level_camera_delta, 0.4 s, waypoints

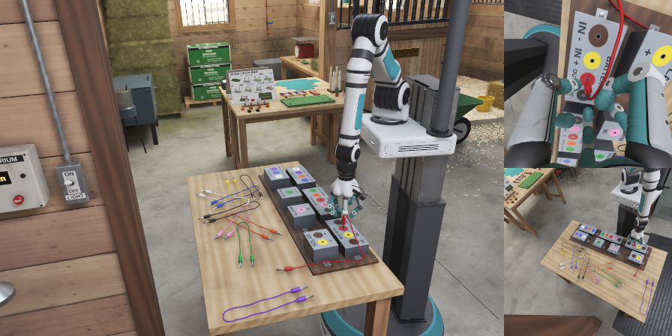R 309 776 1228, 0 100 0, -88 0 48, 45, tips 0 -30 146, 26 -8 108, 18 25 146, -18 25 147, -26 -9 108. Base. Camera 891, -2 42 91, 100 5 0

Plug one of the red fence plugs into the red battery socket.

R500512500500500500501t500499500i500500500m500500500r500500500l500500501 B500500500
